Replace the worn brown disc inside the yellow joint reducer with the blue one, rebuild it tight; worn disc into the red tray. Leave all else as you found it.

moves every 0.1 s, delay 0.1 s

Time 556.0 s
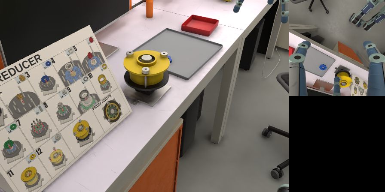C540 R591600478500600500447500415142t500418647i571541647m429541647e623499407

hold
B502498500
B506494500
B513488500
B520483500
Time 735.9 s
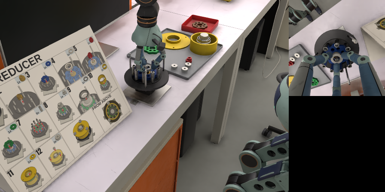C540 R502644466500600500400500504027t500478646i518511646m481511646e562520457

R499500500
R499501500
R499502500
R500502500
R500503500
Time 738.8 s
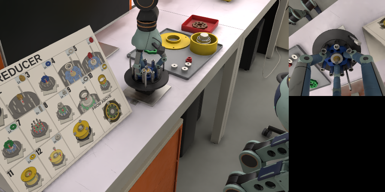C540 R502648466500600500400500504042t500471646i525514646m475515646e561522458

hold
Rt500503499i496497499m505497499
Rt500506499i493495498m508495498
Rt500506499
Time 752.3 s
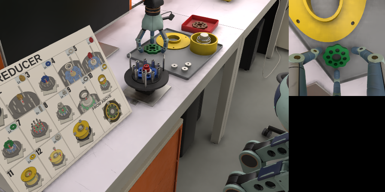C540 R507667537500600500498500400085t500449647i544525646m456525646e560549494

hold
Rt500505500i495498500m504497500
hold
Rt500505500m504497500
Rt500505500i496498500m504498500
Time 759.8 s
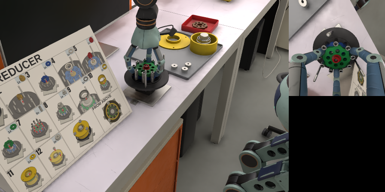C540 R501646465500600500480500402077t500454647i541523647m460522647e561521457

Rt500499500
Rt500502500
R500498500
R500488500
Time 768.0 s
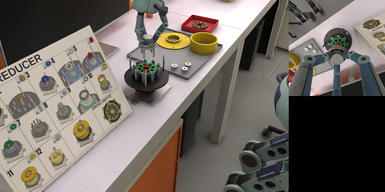C540 R502620467500600500400500504030t500478646i520512646m481511647e575509455

R500524499t500511496m514491493
R501513500
hold
hold
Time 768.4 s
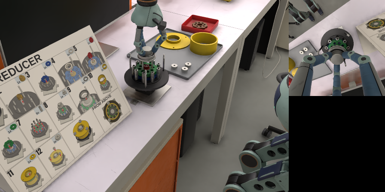C540 R502629466500600500400500504030t500478647i520512646m480511647e570512456

hold
R500500500
R500501500
R500503500
R500503500
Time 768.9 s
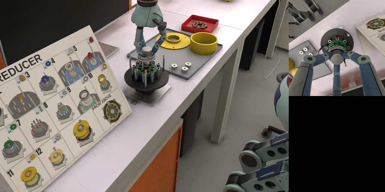C540 R502629466500600500400500504030t500478647i520512646m480511647e570513456

R500503500
R500503500
hold
hold
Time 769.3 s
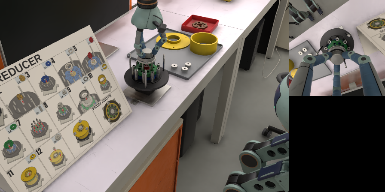C540 R502631466500600500400500504030t500478647i520512646m480511647e569513456

hold
R501500500
R501502500
R500507500
R500511500
R500509501
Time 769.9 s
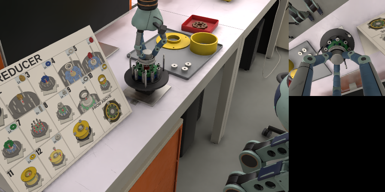C540 R502632466500600500400500504030t500478647i520512646m480511647e568514456

R500505500
R501502500
hold
hold
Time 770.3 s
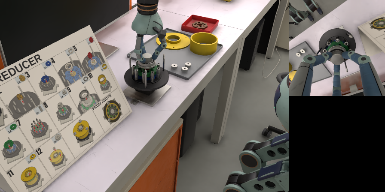C540 R502635466500600500400500504030t500478647i520512646m480511647e567515457

hold
R499503499500499500500
R498506499
hold
hold
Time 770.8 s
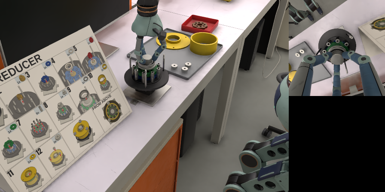C540 R502637466500600500400500503030t500478647i520512646m480511647e566516457

hold
hold
R500501500t500506498i493496498m507495497
Rt500499500i499500500m501500500
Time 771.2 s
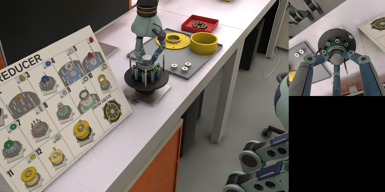C540 R502637466500600500400500503029t500478647i520512646m480511647e566516457

R500500500t500498500i502501500m498501500
Rt500496500i504502500m496502500
Rt500490500i509505500m491505500
Rm492505500
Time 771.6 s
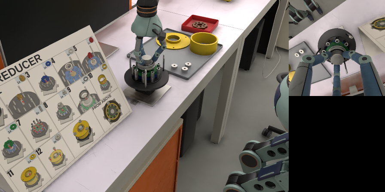C540 R502637466500600500400500503036t500475647i523514647m478513647e566516457

Ri504502500m495503500
Rt500498500
hold
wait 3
R500494500
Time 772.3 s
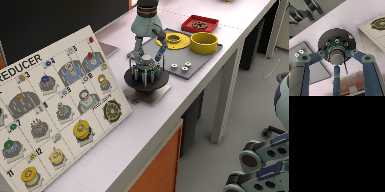C540 R502637466500600500400500503050t500466647i529517647m471516647e566516457

R500484500
R500482500
R501490500
hold
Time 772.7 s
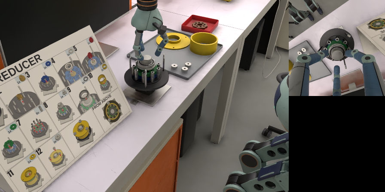C540 R502631466500600500400500503050t500466647i529517647m471516647e568514456

hold
hold
R503489503t500489500i510505500m490506500
R507480508t500477500i520511500m480512500
R514484518t500467500i529517500m471517500
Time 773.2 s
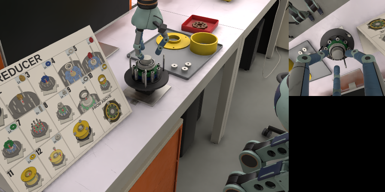C540 R502629467500600500400500503053t500465647i530517647m470517647e570513456

R521494527t500471499i527516499m474515499
R529501536
R535504543i508505499
R538505546
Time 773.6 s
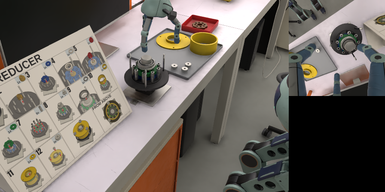C540 R511625478500600500400500503122t500430647i560535647m441534647e577508460

R538506547
R538509546
R538512546501501499500
R538514546
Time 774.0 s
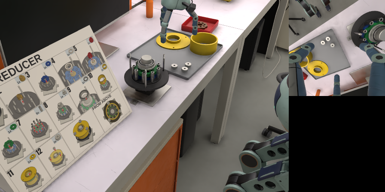C540 R527628498499600499400499503127t500428646i562536646m438536646e583506467

R537516546
R537518546
R537518545
R536517544
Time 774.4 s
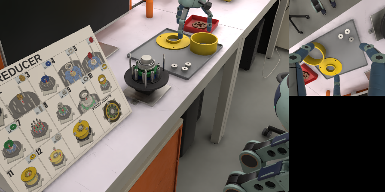C540 R543635518500600499400500504127t500428646i562536646m438536646e586509477

R534518543
R529519536
R522520528
R513522517
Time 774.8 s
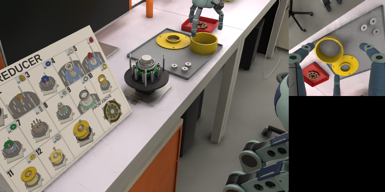C540 R558643536500600499400500504127t500428646i562536646m438536646e588514488

R506521507
R502513502
hold
hold
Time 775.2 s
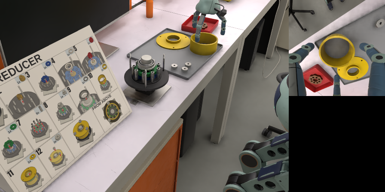C540 R561651541500600500400500504127t500428646i562536646m438536646e587519494

hold
R500511499
R500522499
R500524500
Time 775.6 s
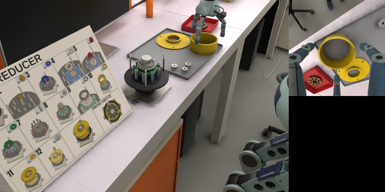C540 R561654541500600500400500504127t500428646i562536646m438536646e587520495

R500520500
R500512500
hold
hold
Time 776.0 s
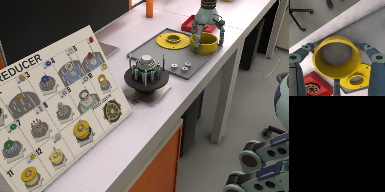C540 R561661541500600500400500504127t500428646i562536646m438536646e584525499

hold
Rt500507500i496497500m505497500
hold
Ri496497500
Ri495497500m505497500
Ri495497500m505497500
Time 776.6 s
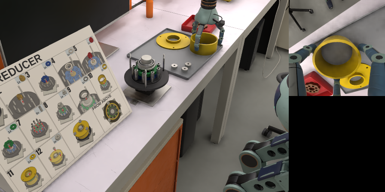C540 R561661541500600500400500504116t500435646i558533646m443533646e584525499

Rt500501500i495497500m505497500
Rt500502500i495497500m505497500
Rt500504500i499500500m501500500
Rt500502501i495498501m505497501
Rt500508501i488493501m512493501
Rt500513501i480489500m520488500
Rt500514501i480488500m521489500
hold
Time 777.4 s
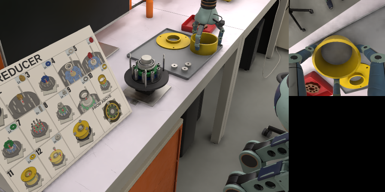C540 R561661541500600500400500504108t500437647i554530647m448530647e584525499

Rt500514500m520490499
Rm519490499
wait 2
R500487500
R500474499
R496468495
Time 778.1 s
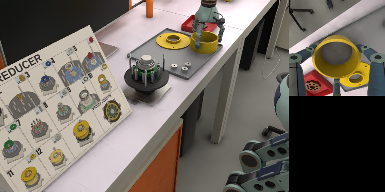C540 R561657541500600500400500504107t500437647i554530647m448530647e585524498

R491468489
R483472479
R475476470i479490499
R469477463
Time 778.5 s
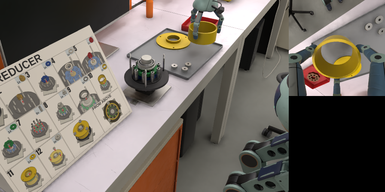C540 R556645534500600500400500504107t500437647i554530647m448530647e587516489

R465475458
R465474457
R464474456
R464474456
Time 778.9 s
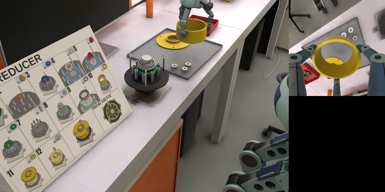C540 R541634516500600501400500504107t500437647i554531647m448530647e586509476

R464474456
R463477456
R462481455
R461486454
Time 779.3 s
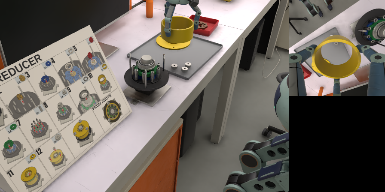C540 R526623497501600501400500504107t500437647i554531647m448530647e585505466

R461491454499501501500
R461495455
R464499457
R470506464
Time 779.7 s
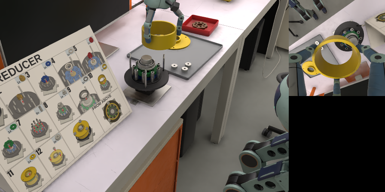C540 R509620477500600501400500505107t500437647i554531647m448530647e579506459

R477514473
R487524485
R495532494
R499532499
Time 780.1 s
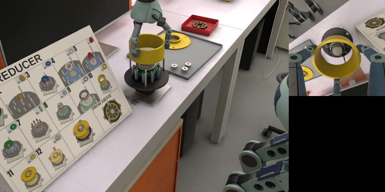C540 R501628467500600500400500505107t500437647i554531647m448530647e571512456

R500527500
R500522500
R500519500
R500511500
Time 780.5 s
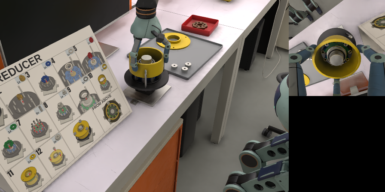C540 R501639466500600500400500505107t500437647i554531647m448530647e565517457

hold
hold
R501500500i480489500m520490499
R501502501
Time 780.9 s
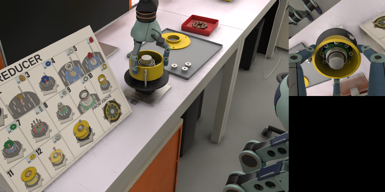C540 R501641466500600500400500505107t500437647i554531647m448530647e564518457

R500507501
R500510500
R500510500
R500507500
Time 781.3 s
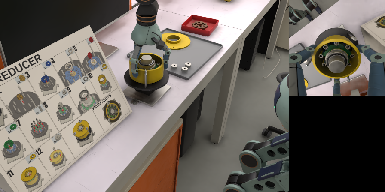C540 R501644467500600500400500505107t500437647i554530647m448530647e563519457

R500503500
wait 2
R500501500t500510501i485492500m515493500
Rt500503500i495497500m505498500
Rt500499500i501501500m499501500
Rt500497500i503502500m497501500
Rt500495500i504502500m496502500
Rt500491500i509505500m490506500
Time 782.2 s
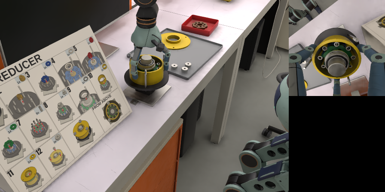C540 R501645467500600500400500505112t500435647i556532646m446531647e562521458

Rt500493500i506504500m492505500
Rt500497500m495503500
hold
hold
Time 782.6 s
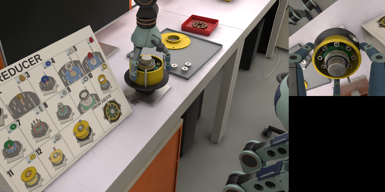C540 R501646467500600500400500505128t500428647i563536647m438536647e562521458

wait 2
R500497500
R500486500
R500475500
R500467500
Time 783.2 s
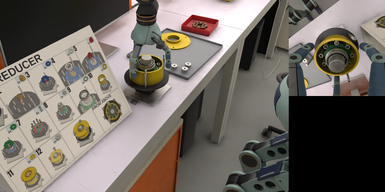C540 R501642467500600500400500505128t500428647i563536647m438536647e563519457

R500468500
R500480500
R500493500
hold
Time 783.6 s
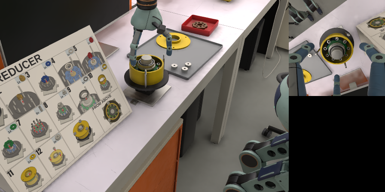C540 R501631467500600500400500505128t500428647i563536647m438536647e568514456

hold
R502492505t500506500i495497500m505497500
R504485513t500512500i490494500m510494500
R508488524i490494500m510494500
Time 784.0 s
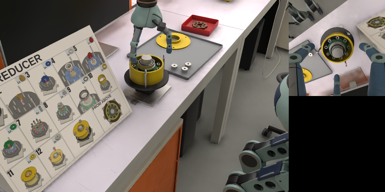C540 R502628468500600500400500505123t500431647i560535647m440535647e569513456

R512496534t500508500i490494500m510494500
R515501545t500504500i489494500m510494500
R518502554t500504500i489494500m510494500
R520502557t500505500i496498500m508495500
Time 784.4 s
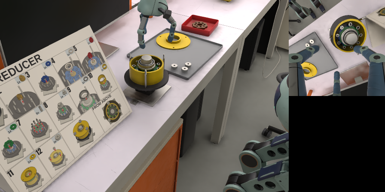C540 R507627484500600500400500505096t500441647i548527647m452527647e573512462

R519502556t500507500i496498500m504498500
R518508554t500509500i497498500m503499500
R518514553t500498500i498499500m502499500
R518519553t500503500i490494499m509495499
